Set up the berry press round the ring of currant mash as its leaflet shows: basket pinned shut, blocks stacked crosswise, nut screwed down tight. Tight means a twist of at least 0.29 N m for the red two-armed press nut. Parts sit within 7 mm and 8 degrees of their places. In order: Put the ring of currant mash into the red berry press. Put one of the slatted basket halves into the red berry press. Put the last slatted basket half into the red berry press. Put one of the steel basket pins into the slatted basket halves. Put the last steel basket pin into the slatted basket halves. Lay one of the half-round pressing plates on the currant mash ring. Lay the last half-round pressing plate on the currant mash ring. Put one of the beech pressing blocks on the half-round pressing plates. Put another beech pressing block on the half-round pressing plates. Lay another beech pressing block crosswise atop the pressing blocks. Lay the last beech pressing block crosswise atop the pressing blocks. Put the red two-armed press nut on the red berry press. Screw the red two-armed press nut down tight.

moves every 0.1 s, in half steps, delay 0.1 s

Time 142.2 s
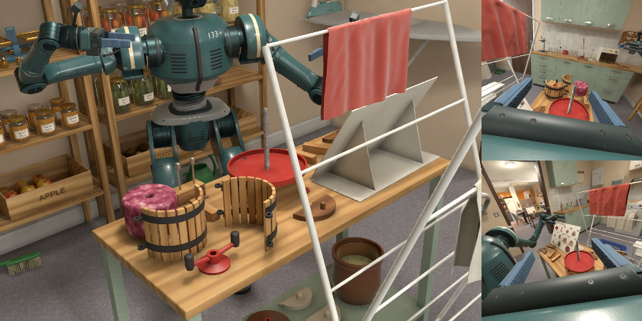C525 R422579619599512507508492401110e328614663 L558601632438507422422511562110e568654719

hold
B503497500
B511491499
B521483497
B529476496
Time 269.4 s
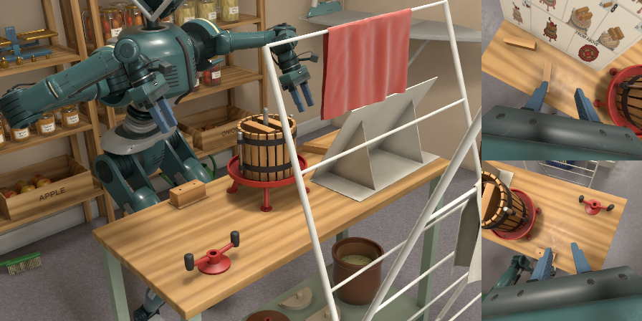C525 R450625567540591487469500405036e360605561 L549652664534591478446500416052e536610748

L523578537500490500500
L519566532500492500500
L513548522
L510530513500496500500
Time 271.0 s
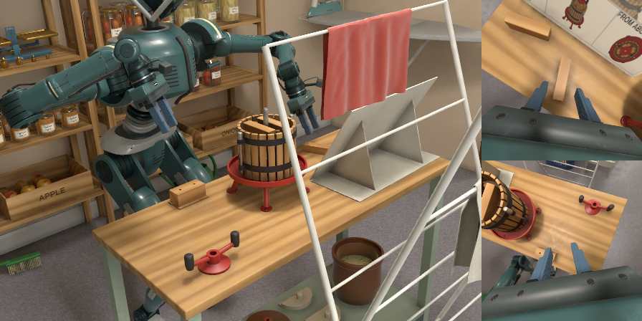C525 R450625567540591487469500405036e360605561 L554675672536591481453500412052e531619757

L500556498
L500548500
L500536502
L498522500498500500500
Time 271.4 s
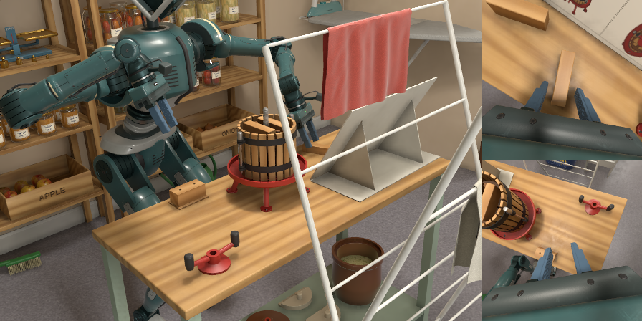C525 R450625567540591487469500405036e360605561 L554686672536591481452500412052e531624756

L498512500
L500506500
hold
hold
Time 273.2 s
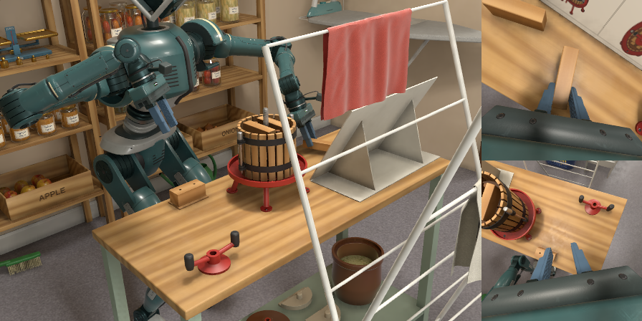C525 R450625567540591487469500405036e360605561 L554684671535591479450499414027e531623757

L501438467500528500500
L503438461500532500500
L502438459500534500500
L502436457500536500500
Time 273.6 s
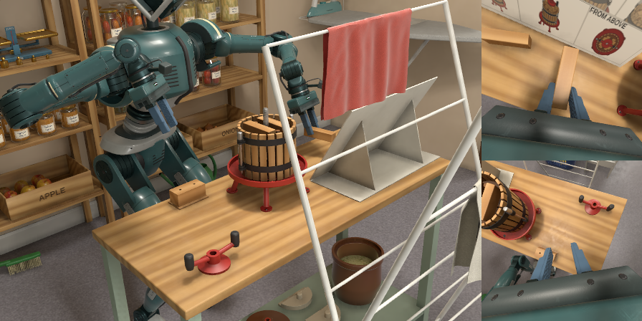C525 R450625567540591487469500405036e360605561 L554671665530591473434499425027e533618754

L502436457500536498500
L500436458500536498500
L502436459500534500500
L502438459500534500500
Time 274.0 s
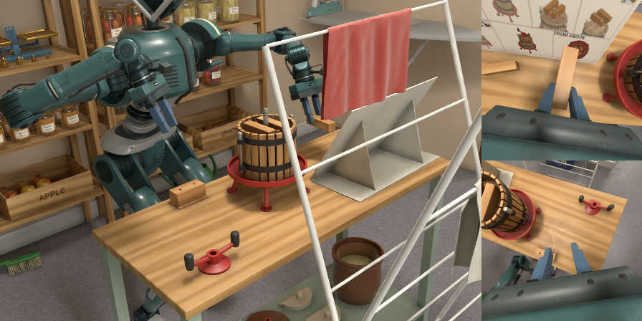C525 R450625567540591487469500405036e360605561 L554657655522591466416500446027e536614748

L500438460498536500500
L500438460498536500500
L501436462500534500500
L500436460500534500500
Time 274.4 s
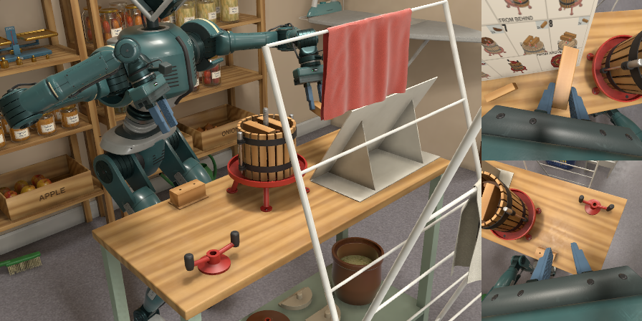C525 R450625567540591487469500405036e360605561 L555643647512591461405499470027e538609740

L500438460500536500500e507468451
L500440460500536498500
L494444460500534498500
L486454458500534500500
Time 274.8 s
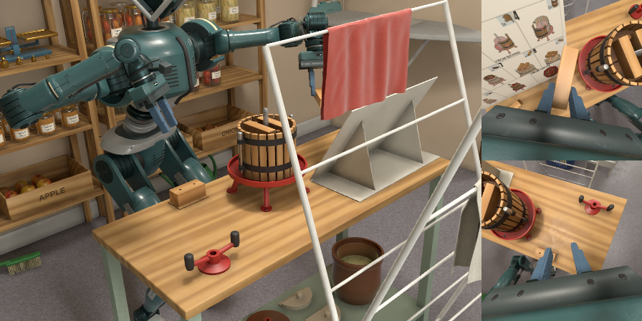C525 R450625567540591487469500405036e360605561 L555629638501591459400500497027e540603729

L475466453498534500500
L465480450498534500500
L454490450500536500500
L448496447500536500500
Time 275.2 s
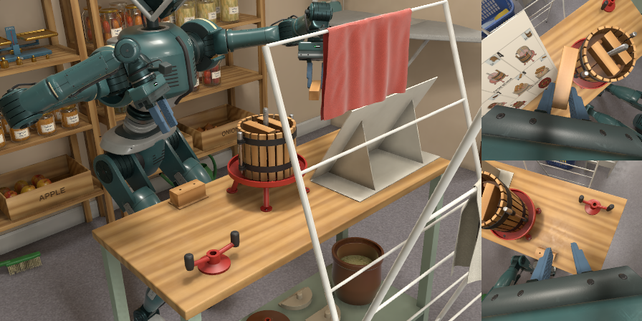C525 R450625567540591487469500405036e360605561 L550622628490591460403500523027e540600717

L446500445500534500500
L446500447500534500500
L446500447498536500500
L446500449498534500500
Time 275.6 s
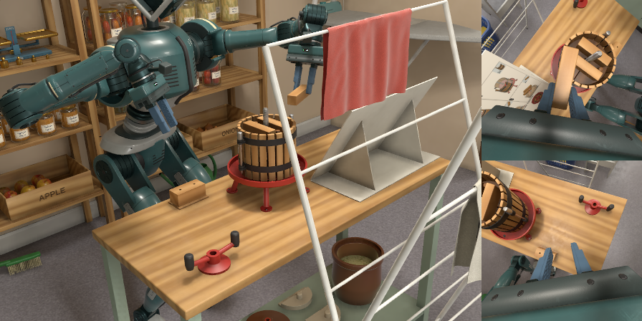C525 R450625567540591487469500405036e360605561 L538621616480591465412499548027e537599704

L449502451500534500500
L453504452500532500500
L460510461500526500500
L472514472498518500500
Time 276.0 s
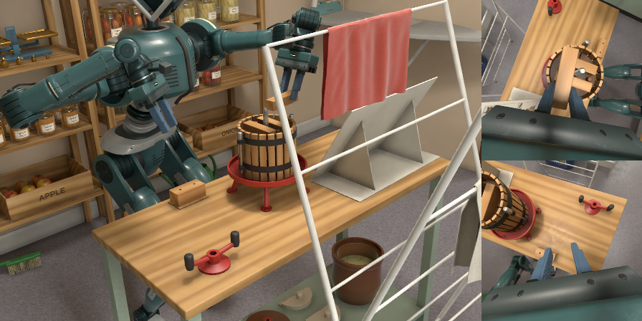C525 R450625567540591487469500405036e360605561 L527622605471591471428499569027e532598690

L484514484498510500500
L493512493500504500500
L497508496500502500500
hold
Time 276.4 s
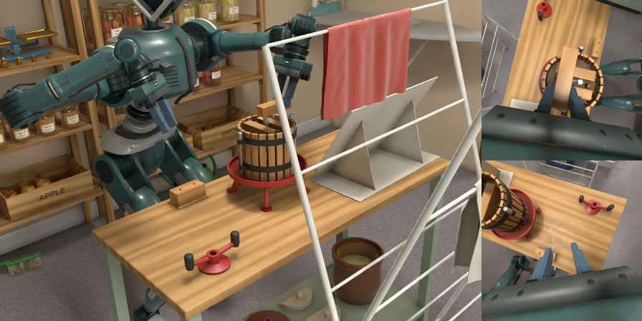C525 R450625567540591487469500405036e360605561 L522625601469591473435500576027e530599685

hold
hold
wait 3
L498504502
L497510505
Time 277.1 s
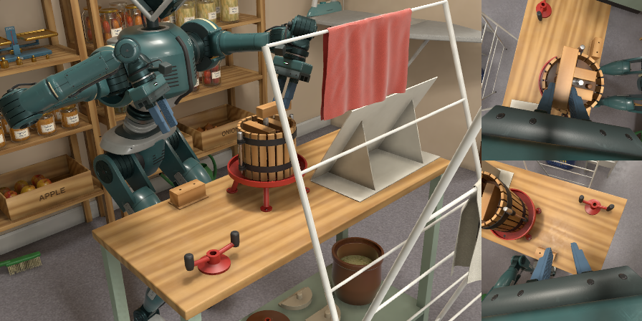C525 R450625567540591487469500405036e360605561 L522625601469591473435500576027e530599685

L497518507
L495524509
L495530509
L497530507
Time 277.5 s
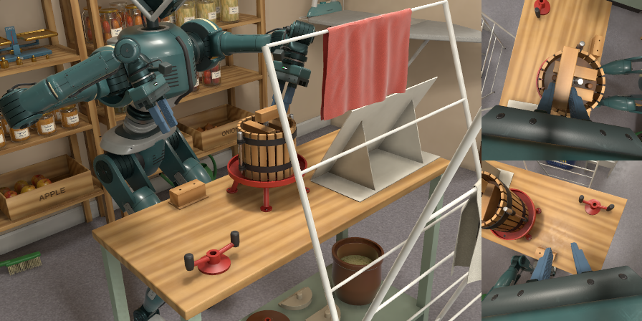C525 R450625567540591487469500405036e360605561 L521630602469591473435500576027e531602687

L497526505
L498520502
L500514500
L500506500
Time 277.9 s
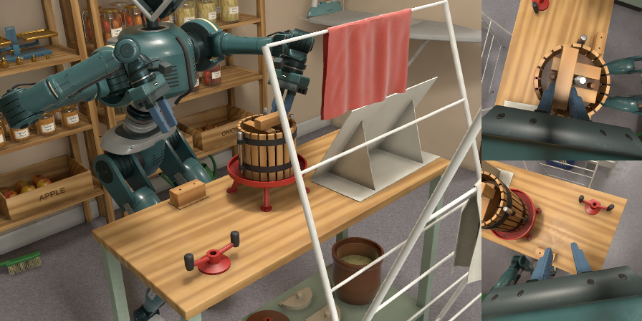C525 R450625567540591487469500405036e360605561 L521635603469591473435500576027e532605689

L500502500
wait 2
L500502500500500500515
L500502500500500500509
hold
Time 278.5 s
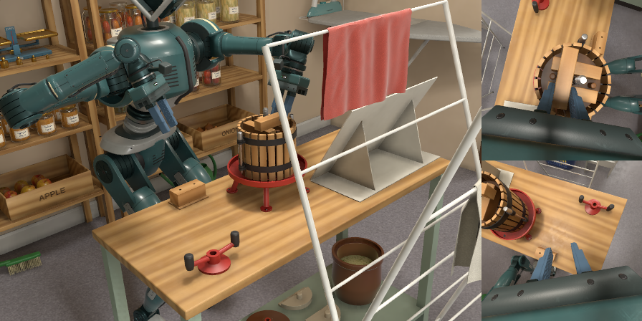C525 R450625567540591487469500405036e360605561 L521636603469591473435500576032e533606689

hold
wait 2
L500492500
L500482500
L500470500
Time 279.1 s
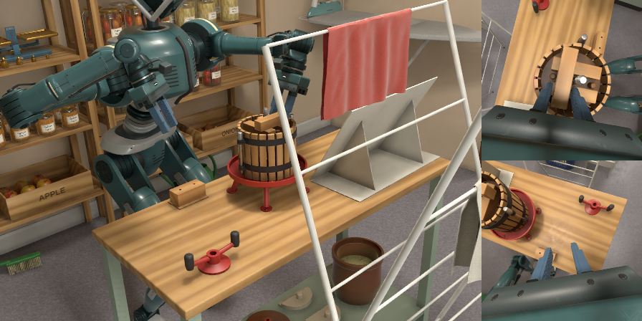C525 R450625567540591487469500405036e360605561 L521635603469591473435500576036e533606689

L500460502
L507458507502498500500
L516466514504498499516
L528484528504496497500
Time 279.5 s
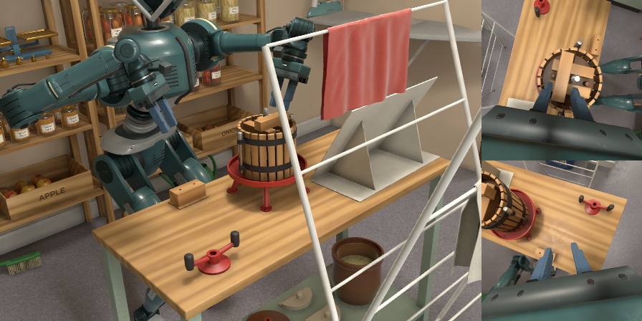C525 R450625567540591487469500405036e360605561 L522626604469592474434499575036e532601689

L542506542503496495500
L554526555505494493500
L561540562509492491500
L566546565509492491500
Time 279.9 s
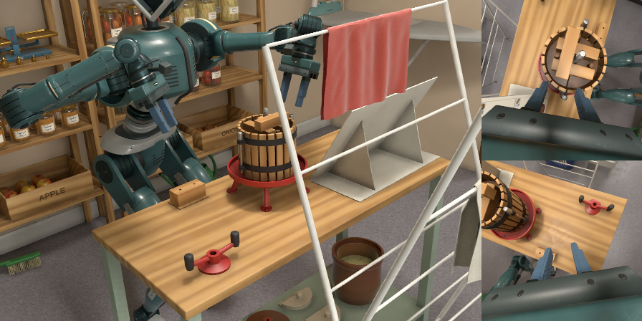C525 R450625567540591487469500405036e360605561 L532629614474594476431500573052e535601696

L566548567507492493500
L566548567509492493500
L566546567509492493500
R500500500 L566546565509494493500
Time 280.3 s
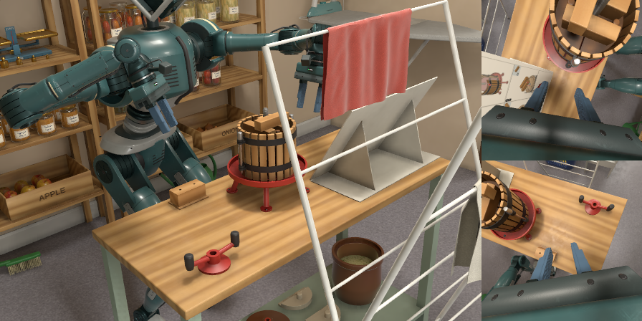C525 R450625567540591487469500405036e360605561 L547639629481596481427499568052e539605708

L566546567509494493500
L566546567509492493500
L566548567509492493500
L566546565509492493500
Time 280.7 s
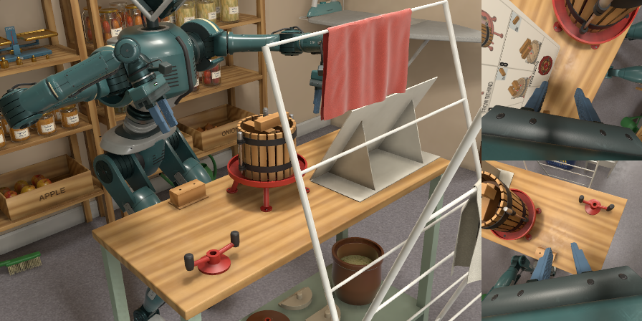C525 R450625567540591487469500405036e360605561 L561649644487598486423499564052e540608718

L566546567509492493500
L564546568509492493500
L564546568509492493500
L566546567509492493500
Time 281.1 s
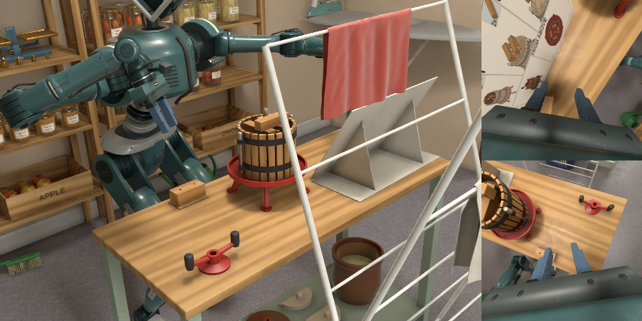C525 R450625567540591487469500405036e360605561 L576659658493599492419499559052e540611725

L564546566509492493500
L557540559509492493500
L547534550507494495500
L535524535505496495500
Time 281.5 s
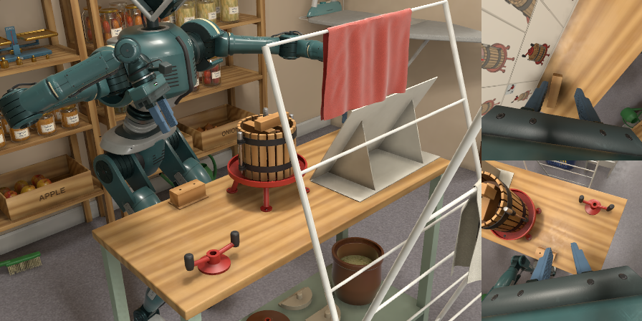C525 R450625567540591487469500405036e360605561 L589669672498600498416499554052e540614728

L523516523
L510506511
L503502504
hold
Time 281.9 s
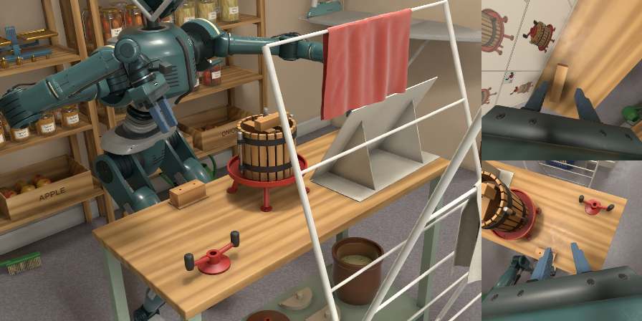C525 R450625567540591487469500405036e360605561 L593672676499600500415500553052e540615728

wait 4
L500508498
L501518496
L501534496
L501546496
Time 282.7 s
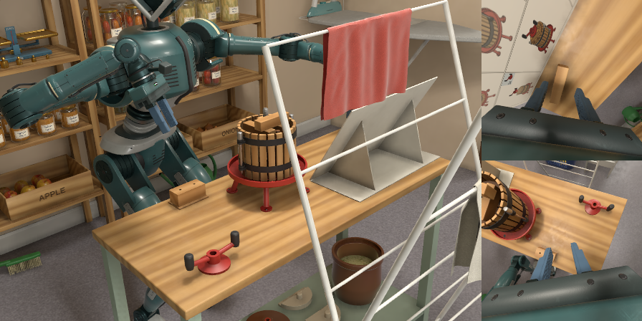C525 R450625567540591487469500405036e360605561 L593673676500600500415500553052e540616728

L502554498500502500500
L500556498
L500548498
L500536498
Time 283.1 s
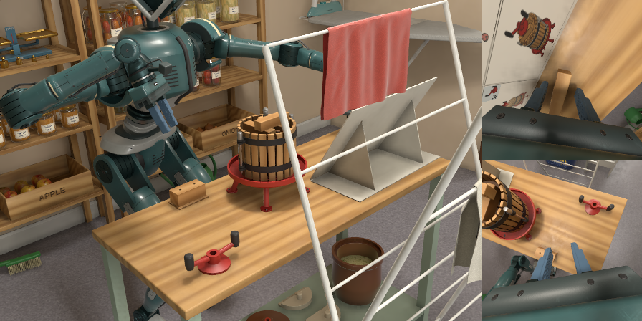C525 R450625567540591487469500405036e360605561 L593685675499600500416499554052e539620725

L500522500
L500514500
hold
hold
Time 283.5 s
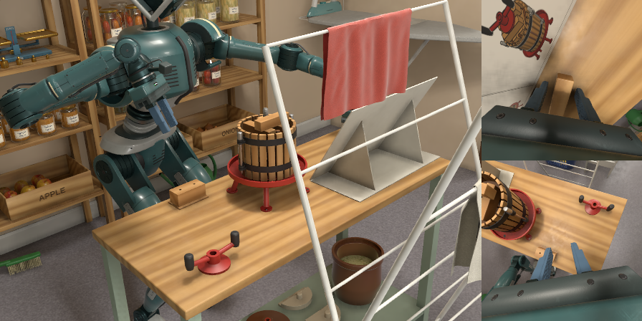C525 R450625567540591487469500405036e360605561 L593690675500600500416500554052e539623724

L500500500500500500460
L500500500500500500460
L500500500500500500460
L500500500500500500462
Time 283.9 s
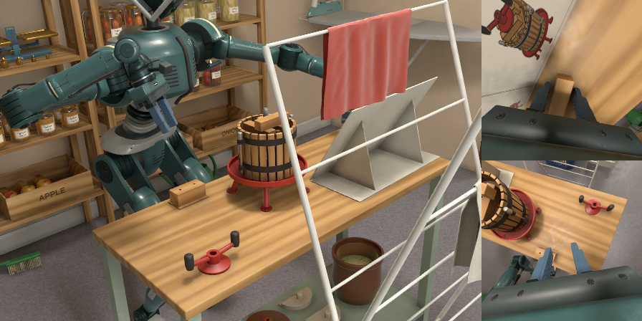C525 R450625567540591487469500405036e360605561 L593691675500600500416500554038e539623724

hold
hold
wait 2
L500492500
L498484500
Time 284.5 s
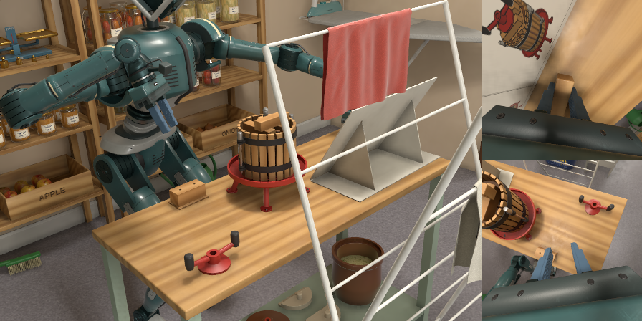C525 R450625567540591487469500405036e360605561 L593691675500600500416500554027e539623724

L493468497
L485454494500502500500
L472440490
L460430486500504500500
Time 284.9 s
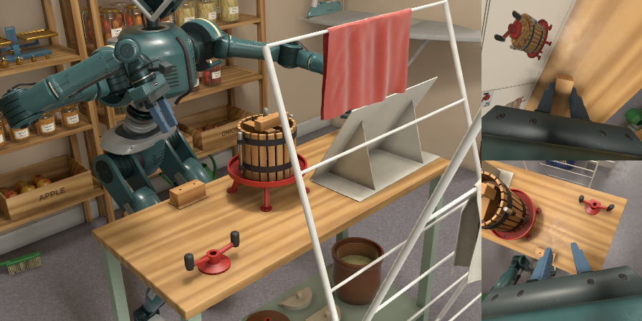C525 R450625567540591487469500405036e360605561 L592684675500600500416500555027e539620727

L447424481502506500500
L438420478502506500500
L434418477500506502500e501462518
L432418477500506502500
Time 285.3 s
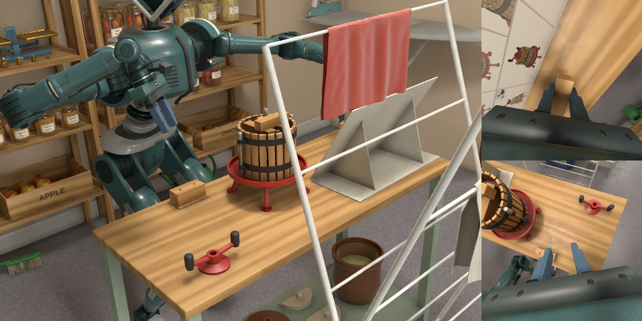C525 R450625567540591487469500405036e360605561 L581668671501600500418500558027e539614733

L432420475500506502500
L434420475500506502500
L434418475500506500500
L432418475500506500500
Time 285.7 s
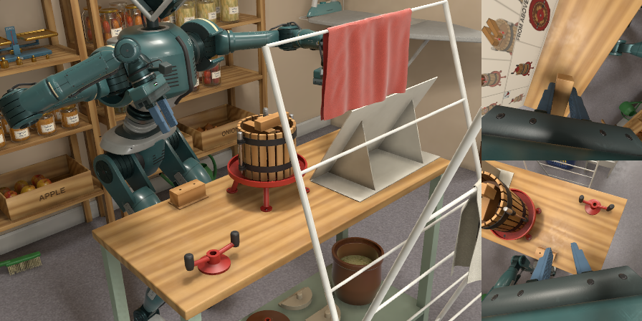C525 R450625567540591487469500405036e360605561 L566651666500600500421500561027e540607734

L432420475500506502500e499452482
L434422473500506502500e497444480
L433428469500506500500e494436473
L432438461500506500500e490432471
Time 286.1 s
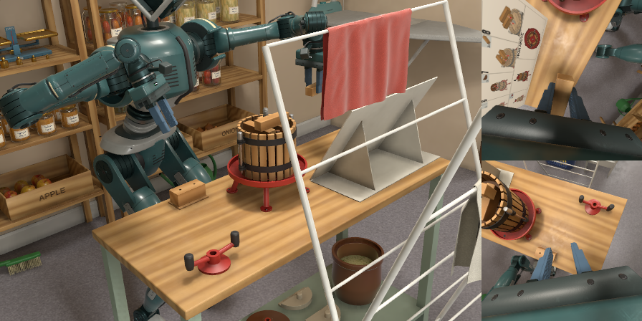C525 R450625567540591487469500405036e360605561 L551633660500600500424500565027e539597731

L434454449500506500500e490442455
L434472437500506502500e492462441
L433488427500506502500
L434496418500506500500
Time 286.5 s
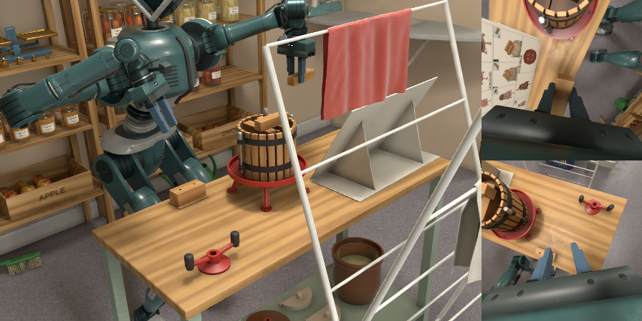C525 R450625567540591487469500405036e360605561 L536623649500600500427500568027e537585721

L433500415500506500500
L433500415498506500500
L433500415498508500500
L434500417
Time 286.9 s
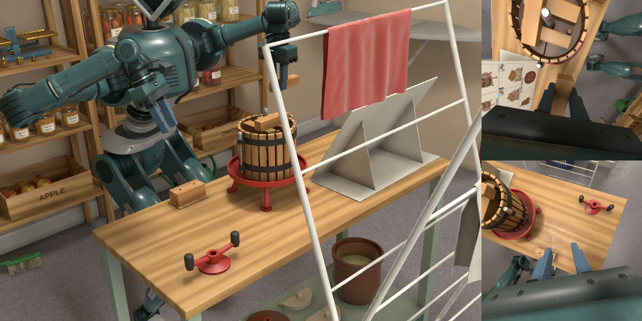C525 R450625567540591487469500405036e360605561 L522622631500600501430500571027e534582703

L436502418500506500500
L441504424498506500500
L451510436498504500500
L463514453500504500500
